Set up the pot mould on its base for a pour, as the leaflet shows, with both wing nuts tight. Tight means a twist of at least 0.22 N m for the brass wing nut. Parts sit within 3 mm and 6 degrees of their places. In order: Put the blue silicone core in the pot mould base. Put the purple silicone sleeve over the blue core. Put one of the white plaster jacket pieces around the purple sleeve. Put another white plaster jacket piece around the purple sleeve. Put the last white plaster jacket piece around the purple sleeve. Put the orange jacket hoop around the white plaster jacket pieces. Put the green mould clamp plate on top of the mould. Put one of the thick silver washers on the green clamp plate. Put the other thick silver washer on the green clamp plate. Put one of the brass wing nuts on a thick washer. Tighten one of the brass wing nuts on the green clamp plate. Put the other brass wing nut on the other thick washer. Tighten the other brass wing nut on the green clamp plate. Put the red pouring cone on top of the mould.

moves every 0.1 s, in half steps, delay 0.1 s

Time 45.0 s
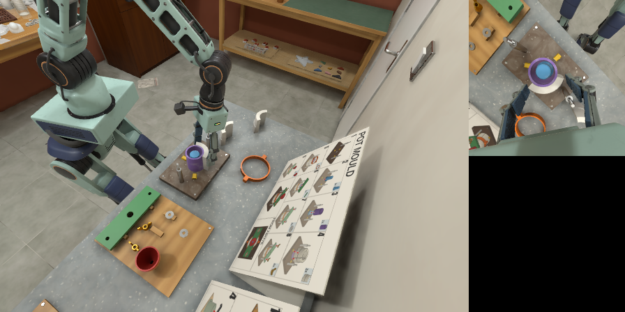C552 R484637366486599492451500587090e428512390

hold
R500478500
R500456502500498500500
R509436510502488500500
R524430523504472501500
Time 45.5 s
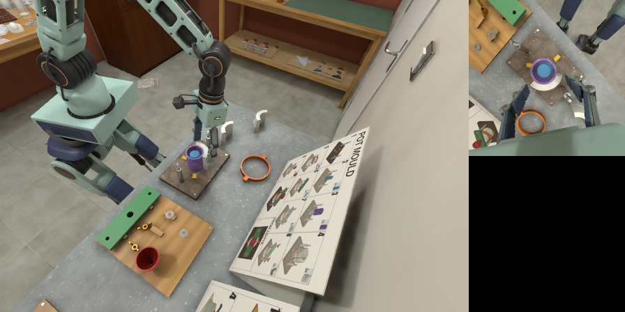C552 R484631366486599492449500586090e426510391

R544442545509450502500
R561462563513430501503
R569478569513420501500
R569486571513418501500e533518494
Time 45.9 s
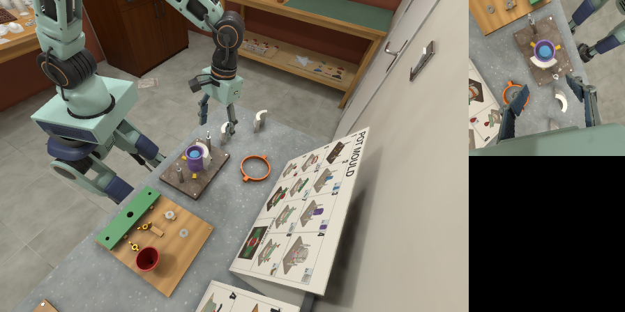C552 R495619377489599494418495557093e424509392

R569494571512418499500e539522490
R569500569510420498500
R570506573510418498500
R568510572510418498500
